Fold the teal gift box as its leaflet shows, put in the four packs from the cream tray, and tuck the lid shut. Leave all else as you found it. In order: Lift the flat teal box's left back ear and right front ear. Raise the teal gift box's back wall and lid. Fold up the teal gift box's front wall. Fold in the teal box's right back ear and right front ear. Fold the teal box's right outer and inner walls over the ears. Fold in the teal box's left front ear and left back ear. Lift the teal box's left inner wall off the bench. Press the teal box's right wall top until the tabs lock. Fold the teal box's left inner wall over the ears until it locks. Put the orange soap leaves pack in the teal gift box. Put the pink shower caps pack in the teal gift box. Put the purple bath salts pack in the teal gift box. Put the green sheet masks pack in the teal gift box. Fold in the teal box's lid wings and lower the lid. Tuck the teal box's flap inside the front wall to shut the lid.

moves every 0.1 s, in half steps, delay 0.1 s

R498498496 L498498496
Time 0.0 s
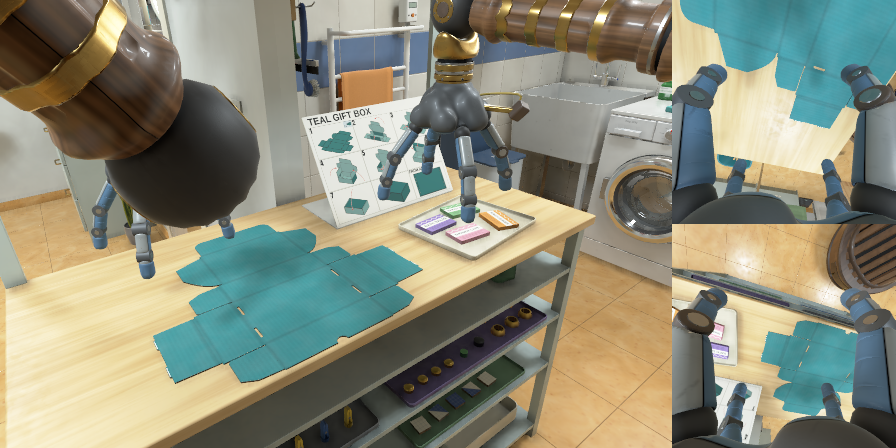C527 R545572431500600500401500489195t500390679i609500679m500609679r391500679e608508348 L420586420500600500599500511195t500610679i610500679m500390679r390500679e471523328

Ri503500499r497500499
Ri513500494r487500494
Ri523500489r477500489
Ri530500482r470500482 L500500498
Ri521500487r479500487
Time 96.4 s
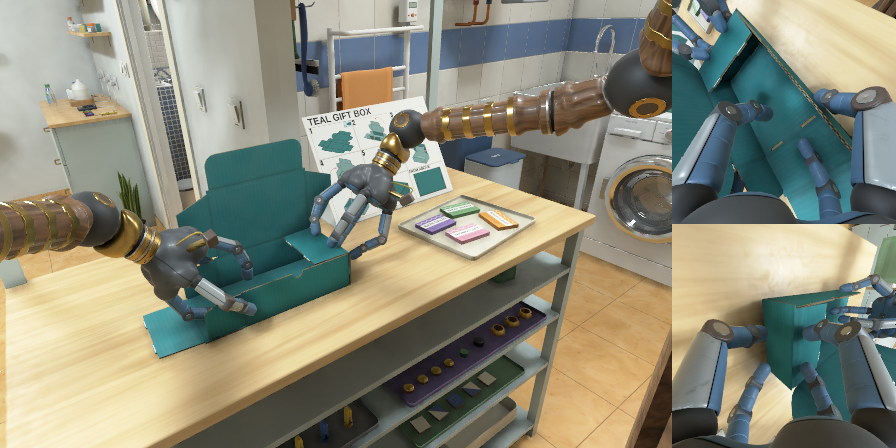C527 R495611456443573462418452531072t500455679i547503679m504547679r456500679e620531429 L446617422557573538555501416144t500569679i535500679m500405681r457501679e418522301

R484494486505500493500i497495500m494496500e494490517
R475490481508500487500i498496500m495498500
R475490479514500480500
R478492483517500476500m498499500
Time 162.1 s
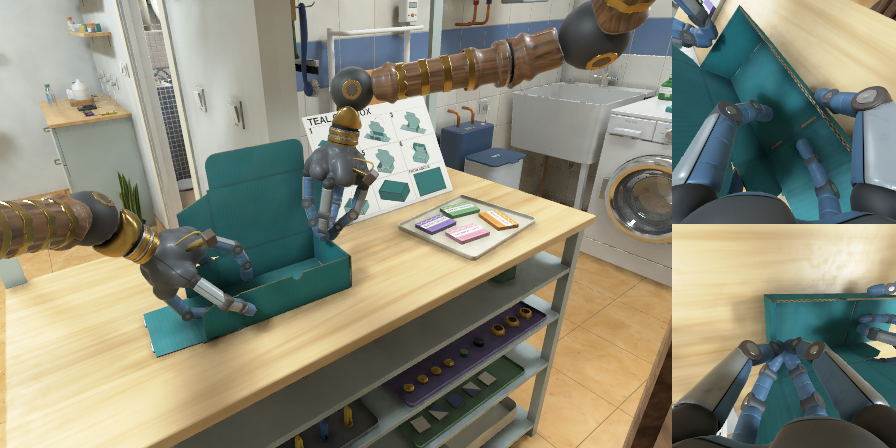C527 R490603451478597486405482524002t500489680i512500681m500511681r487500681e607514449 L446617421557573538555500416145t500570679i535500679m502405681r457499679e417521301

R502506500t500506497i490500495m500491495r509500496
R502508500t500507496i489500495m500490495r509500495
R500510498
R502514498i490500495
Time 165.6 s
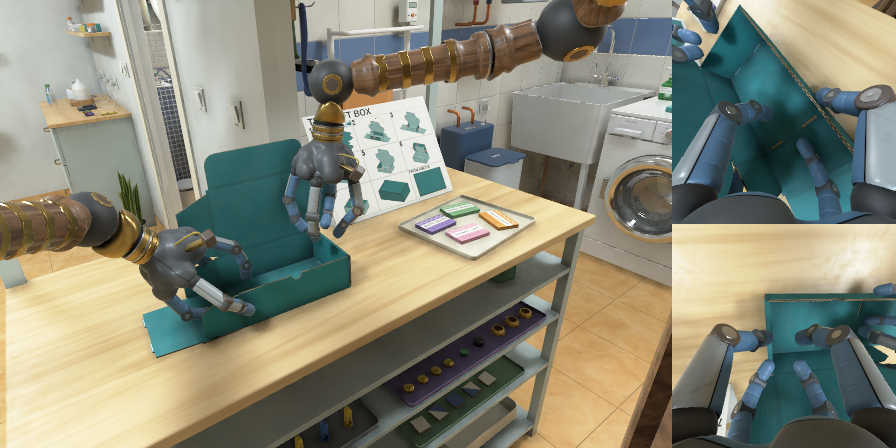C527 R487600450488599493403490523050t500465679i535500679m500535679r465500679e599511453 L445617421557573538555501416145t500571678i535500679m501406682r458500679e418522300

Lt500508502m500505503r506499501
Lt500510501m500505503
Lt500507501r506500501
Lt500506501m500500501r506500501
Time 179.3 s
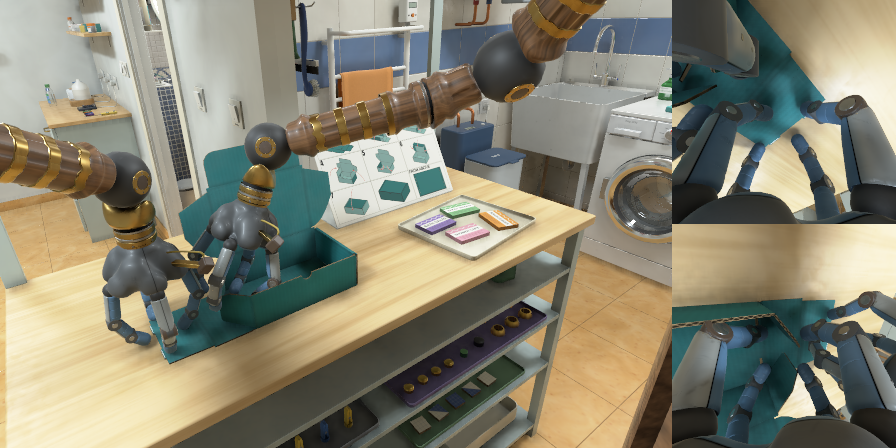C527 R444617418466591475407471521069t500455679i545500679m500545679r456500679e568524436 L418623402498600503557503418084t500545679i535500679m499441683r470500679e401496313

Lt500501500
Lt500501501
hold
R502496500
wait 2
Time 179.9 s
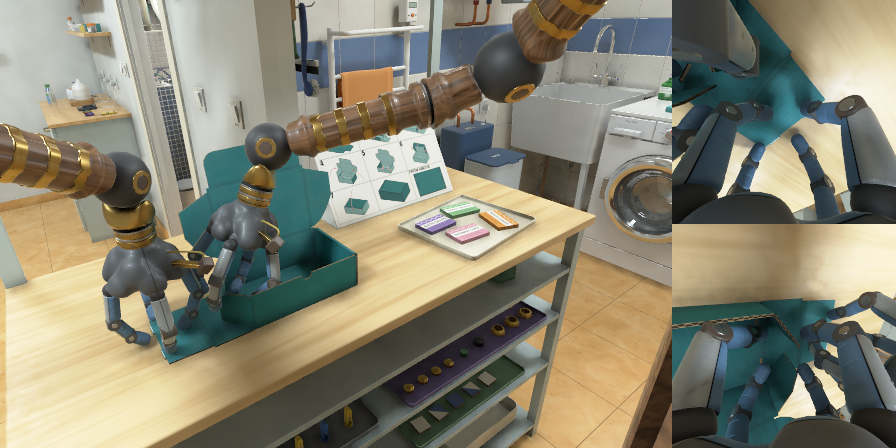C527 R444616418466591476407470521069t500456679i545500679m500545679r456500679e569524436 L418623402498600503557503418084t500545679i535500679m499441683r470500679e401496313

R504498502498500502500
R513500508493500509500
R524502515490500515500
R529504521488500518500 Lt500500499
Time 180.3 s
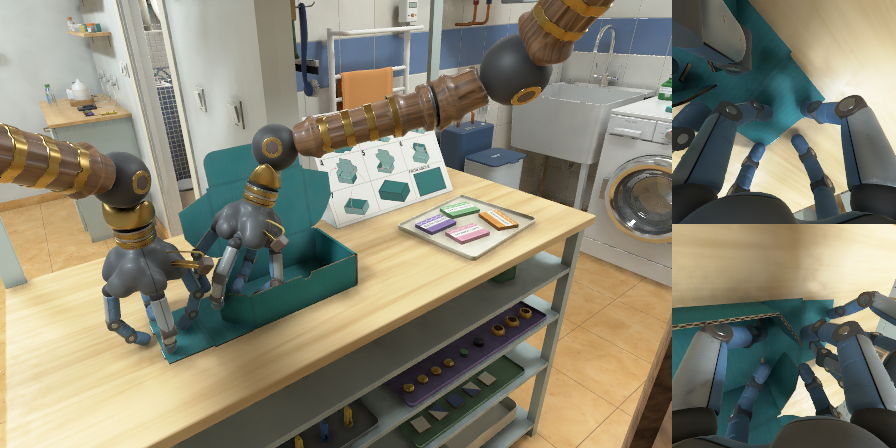C527 R446616419460587472409466522070t500456679i545500679m500545679r456500679e575526435 L418623402498600503557503418084t500545679i535500679m499441683r470500679e401496314

R530504518486500520500
R528502519485500522500
R526502519485500522500 Lt500500501
R524504517486500520500i499499499e534518482 Lt500500501
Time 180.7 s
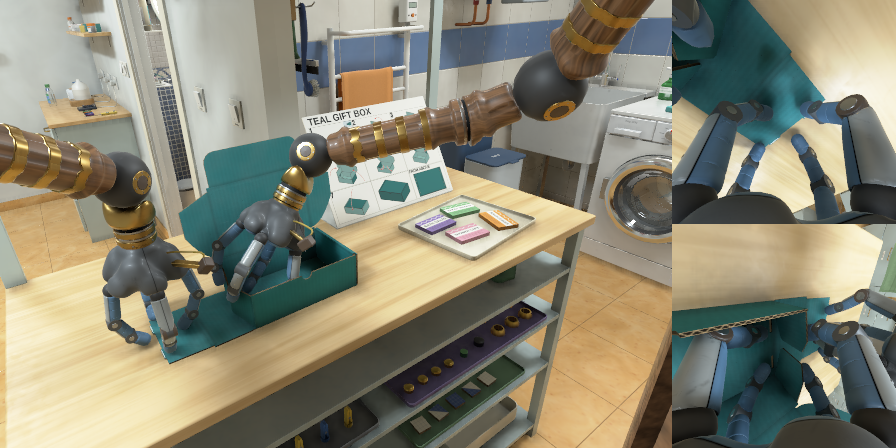C527 R451617422449578464414456526070t500456679i545501679m500545679r456500679e584531432 L418623402498600503557504418084t500545678i535500679m499441683r470500679e401497313

R522508513488500516500m500499499 L503508496
R515510508493500509500 L499494494
R508512503497500504500 L495474491
R504508502 L489442489
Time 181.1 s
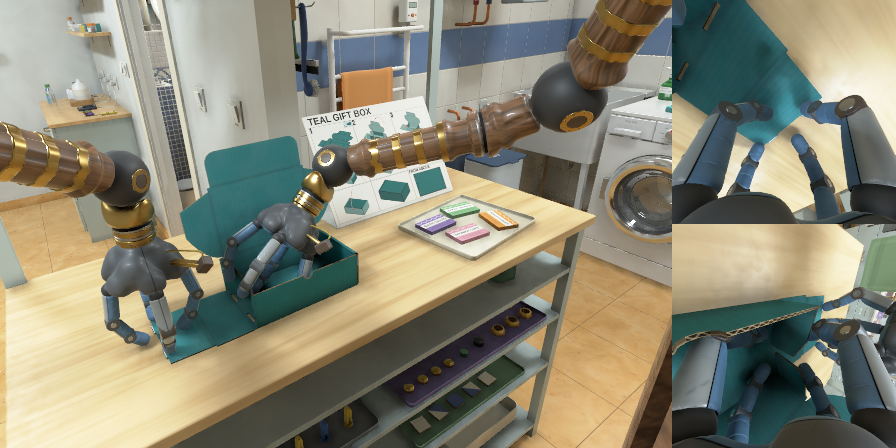C527 R454618425442570459419449529068t500456678i545501679m501545679r456500679e591535428 L417622401499600502557502418086t500545679i535500679m500439684r470500679e401496313

R504506500 L486420488e474452485
Ri498498500 L491444491
Rt500497502r499499501 L500480496
Ri497498500
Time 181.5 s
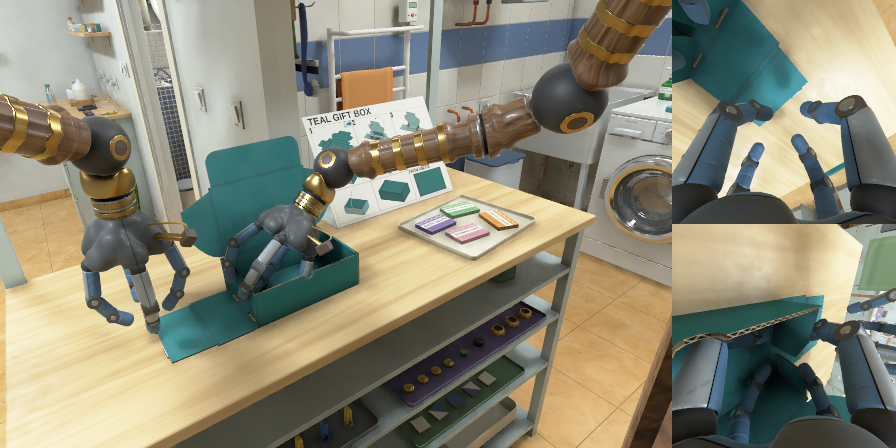C527 R454619425441570459419449530067t500458678i545501679m501545678r456501678e591535427 L415610399500600501557501418086t500545679i535500679m500439684r470500679e396488309

Rt500496502m498499501
Rt500495501
Ri497498499
Rt500494501r498498500 Lt500505500i584500497m500511495r421500501
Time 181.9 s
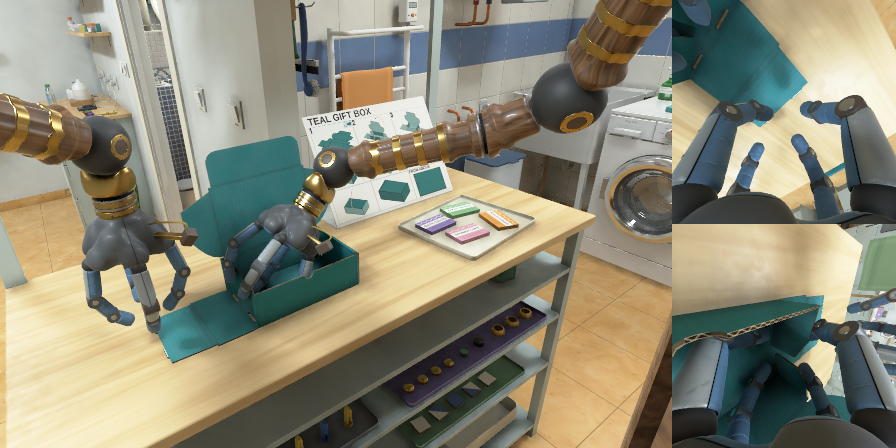C527 R454619425441570458419450530067t500458678i545500679m500545679r457501679e591535427 L415610399500600500557500418086t500545679i535500679m500439684r470500679e396488310

Rt500494502m498498499 Lt500511500i611500478m500506495r392500485
Rr498498501 Lt500515500m500497496
Rt500494502 Lt500517500i541500476m500487499r457500479
Rt500493502r498498501 Lt500517500i511500492m500483500r485500489
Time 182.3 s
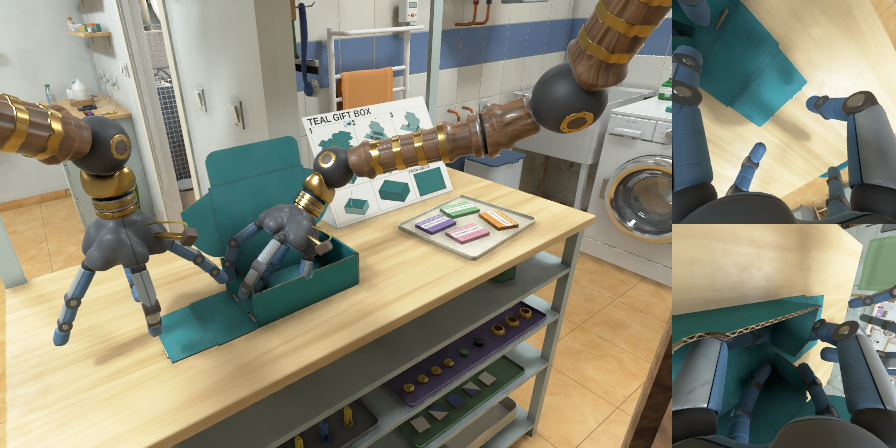C527 R454619425441570459419449530067t500457678i544500679m500544679r457500679e591535427 L415610399500600500557500418096t500558679i639500663m500442679r368500669e396488310

Lt500517500i503500497m500482500r489500491
Rr497498501 Lt500517500m500482500
Rm499500500 Lt500517500i501500499m500482500
Rt500492503 Lt500517499i505500496m500482499
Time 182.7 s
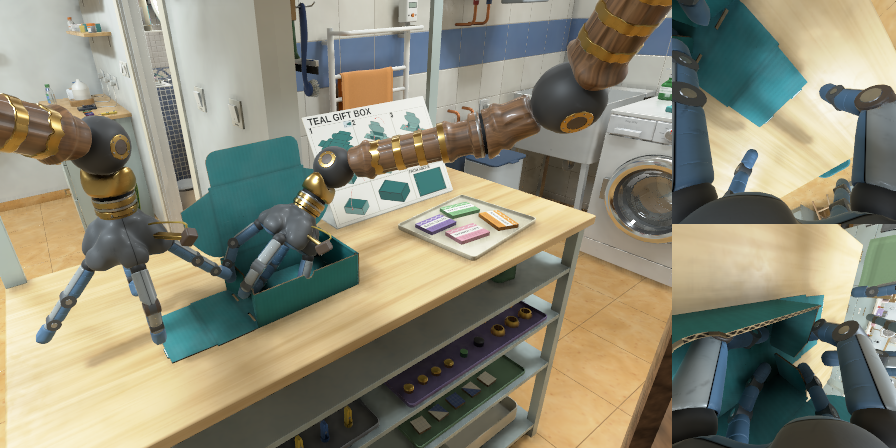C527 R454619425441570459419449530067t500457678i544500679m500544679r457500679e591535427 L415610399500600500557500418147t500584679i642500661m500417680r354500658e396488310

Lt500514499i505500496m500482499
Lt500517500i502500498m500486500
Lt500513501m500489501
Rt500491503r496499501 Li501500499m500491500
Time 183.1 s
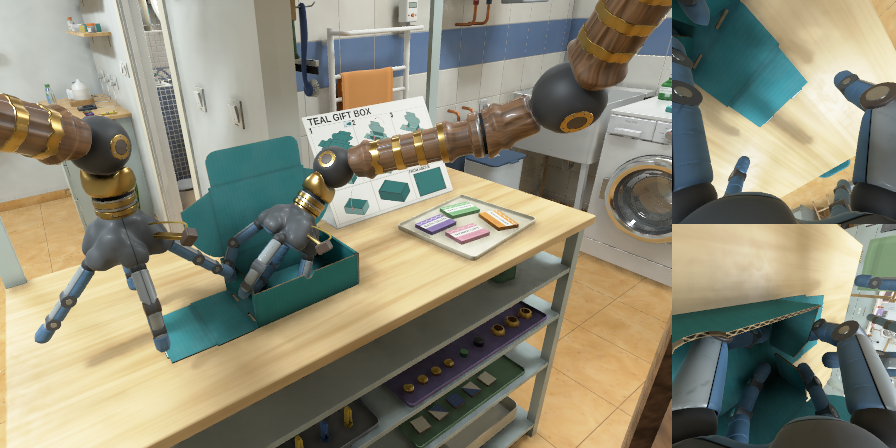C527 R454619425441570459419449530067t500457679i544500679m500544679r456500679e591535427 L415610399500600500557500418185t500603679i645500659m500399679r354500657e396488310

Rm500501500 Lt500504500m500493500
Lt500503499
Rt500490502r496499500 Lt500503499
L511498505t500491500i501500499m500506500
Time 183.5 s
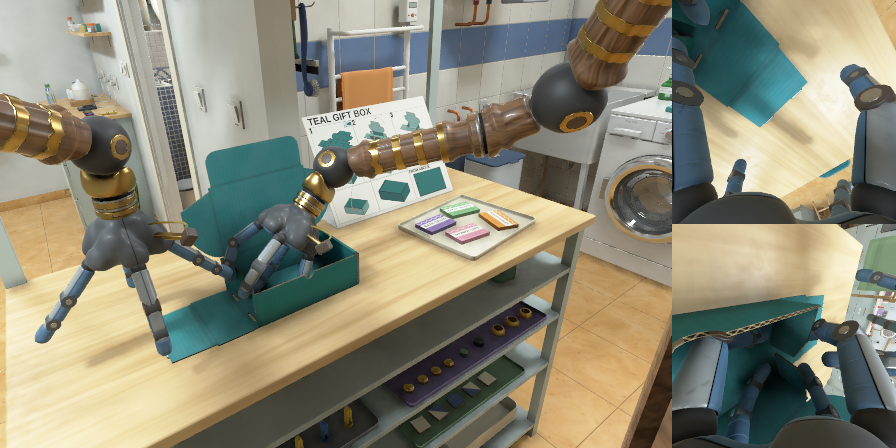C527 R454619425441570459419450530068t500457679i544499679m500544679r456500679e591535427 L415610399500600500557500418195t500610679i645500659m500390679r354500657e396488310

L528498517500498500500t500486500m500511500
Rt500490503i499500500 L537500522500496500500m500511500
L524504513t500493499i502500498m500510499
Rt500489503 L508516503t500495500m500510499
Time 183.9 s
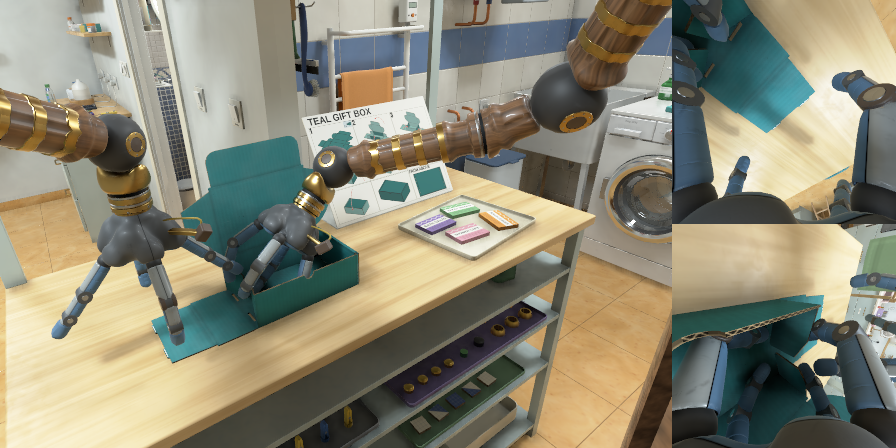C527 R454619425441570459419449530068t500457678i544500679m500545679r456500678e590535427 L420611402500600500559500419172t500595679i644500660m500404679r354500657e398491313

L502538500t500495500m500503499e514520514
Rr497499502 L502552498m500501500e518528518
L502552500t500499501i502500498m500510501r501500501e518530516
Rt500489503 L502540500t500503500i503500497m500502500r500501500
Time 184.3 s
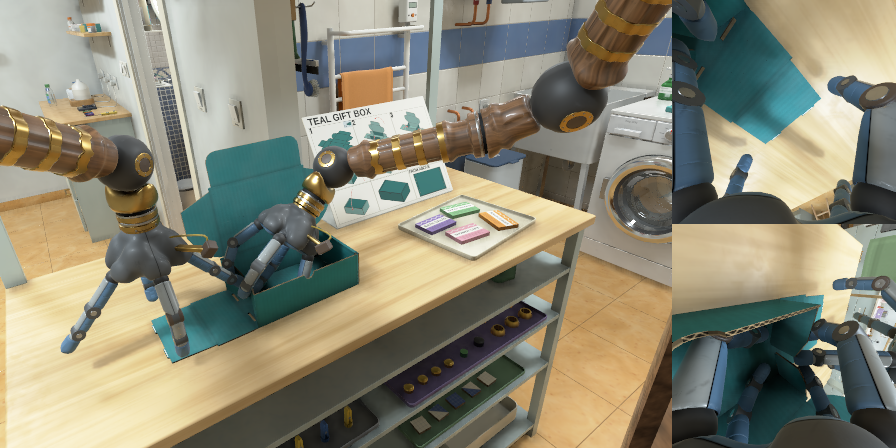C527 R454619425441570459419449530068t500457678i544500679m500545679r456500679e591535427 L420621402501600500558499419160t500591679i643500660m500411679r354500658e401496316

Rt500488503 L504528500t500499500i503500497m500501500
L504516498t500490500i501500499m500511500r502500502
Rm499499499 L502506498t500498500i503500497m500499500r500499500
Lt500501500i505500496
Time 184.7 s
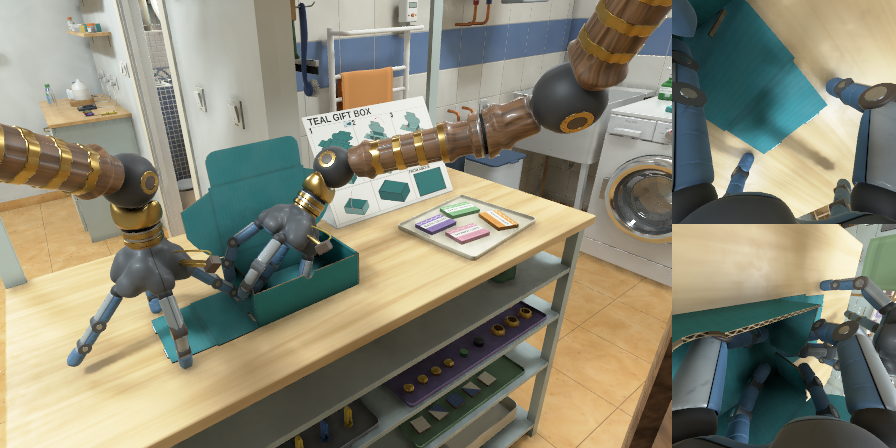C527 R454618425441570459419449530068t500456678i544500679m500545679r456500679e591535427 L420624402500600501558500419153t500587679i642500661m500414679r355500658e402498316

Ri498500499 Lm500496500r499500499
Rm499500500 L502504500m500496500
Lt500496500i501500499m500505500
Lt500490500m500511500
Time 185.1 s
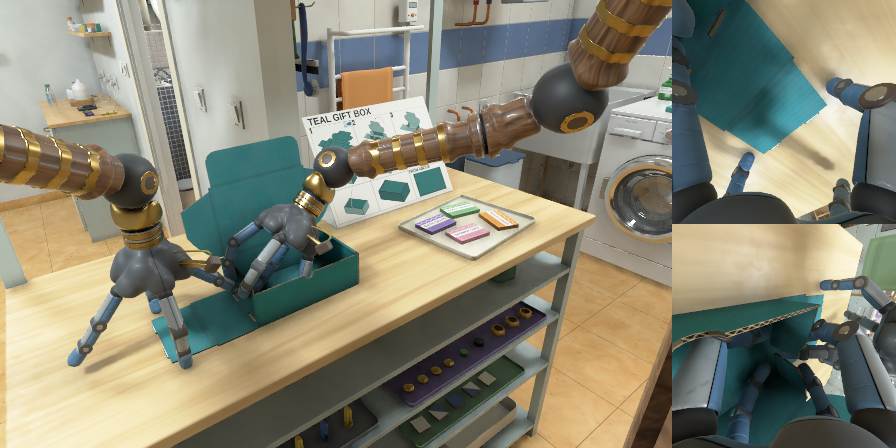C527 R454618425441570459419449530068t500456678i544500679m500544678r456500679e591535427 L420625402500600501558501419155t500588679i646500657m500414679r355500659e402498316

Rm500500501 Lt500487500m500512500
Rr496500501 Lt500488500m500513501
Ri499499500 Lm500513501
Lt500494500m500513501
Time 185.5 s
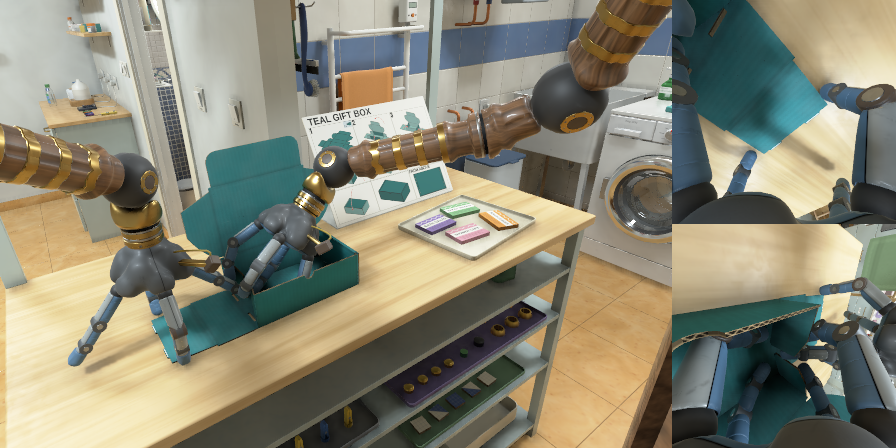C527 R454618425441570459419449530068t500456678i544500678m500544679r456500679e591535427 L420624403500600500558500419136t500578679i646500657m500421679r356500659e402498316

Ri500499500 Lt500494500m500512500
Lt500499500m500511500
Rr496500500 Lt500499500i498500502m500507500r500500499
Li496500503r501500501
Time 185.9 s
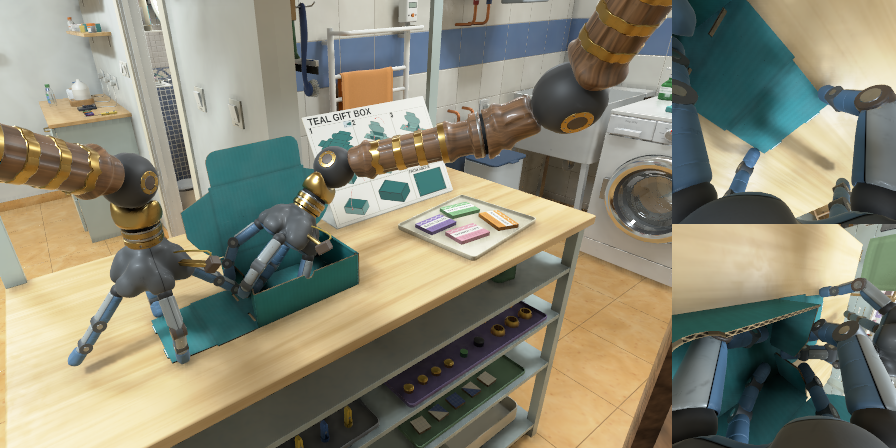C527 R454618425441570459419449530068t500456678i544500679m500544679r456500679e591535427 L420624403500600501558501419127t500576679i646500658m500429679r356500659e402498316

Lt500494500i496500503m500509500r501500501
Rm499500499 Li497500503
Li496500503r501500500
Rr498499501 Lt500494500i496500503m500509500
Lm500510499r501500501
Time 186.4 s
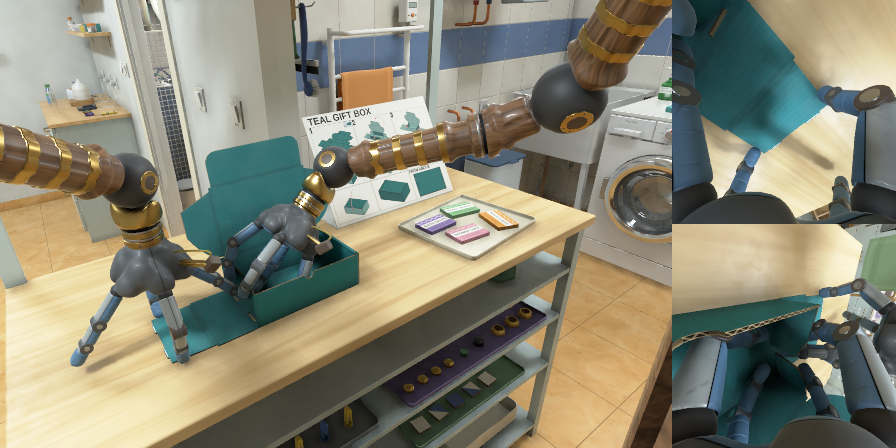C527 R454618425441570459419449530068t500457678i544500679m500544679r455500678e590535427 L420624403500600501558501419124t500574679i640500663m500431679r359500662e402498316

Lt500493500i498500502m500511499r504500503
Lt500491499i497500502m500512499r506500504
Rr498499501 Lt500490499i496500503m500513499r503500503
Lt500490499m500514499r503500502
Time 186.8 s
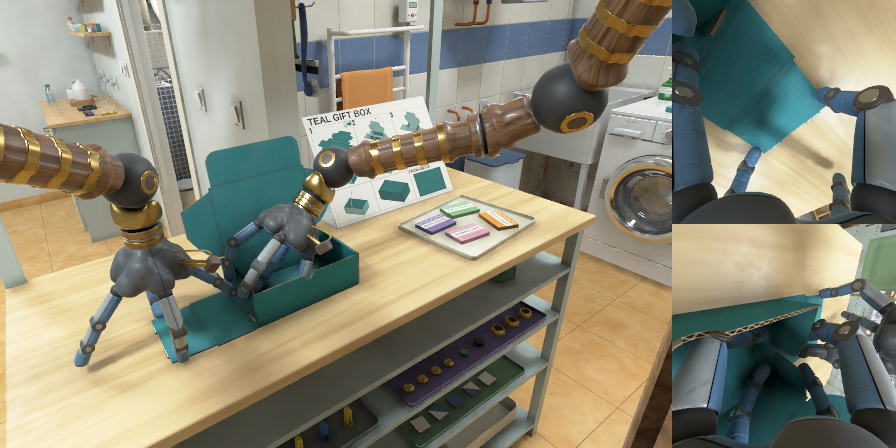C527 R454618425441570459419449530068t500456678i544500679m500544678r455500679e590535427 L420624403500600501558501419119t500571679i636500666m500433678r364500665e402498316

Rm500499500 Li497500502m500515498r504500503
Rr499499501 Lt500494500i496500502m500516498
Rt500489503i500499500 Lt500493500i495500503m500517498r505500503
Lt500492499i494500503m500518497r505500503
Rm499500501 Lt500491499i494500504m500520497r507500504
